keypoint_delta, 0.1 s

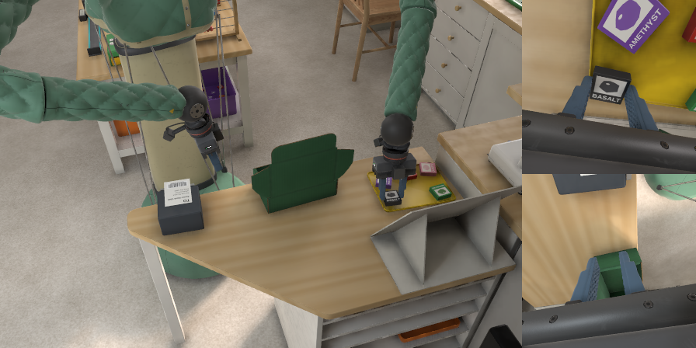R -164 882 982, 20 98 6, -30 0 95, 28. L 332 1034 984, 2 98 -21, 99 0 11, 45. Camera 1068, -3 69 72, 100 5 0

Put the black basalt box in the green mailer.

R500500500 L490460505492501500506501501
